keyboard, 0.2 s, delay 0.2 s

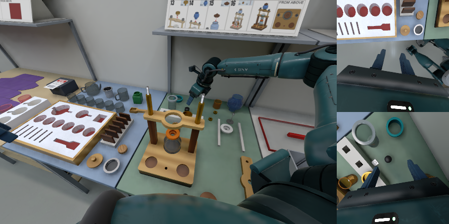R 134 395 544, -18 94 30, 65 -11 75, 77. L -400 244 194, 11 98 17, 85 0 -53, 40. Base. Head -23 42. Camera 1271, 0 67 74, 100 0 0

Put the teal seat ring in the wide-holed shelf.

R> a26 f9 w36 k1 e1 j2
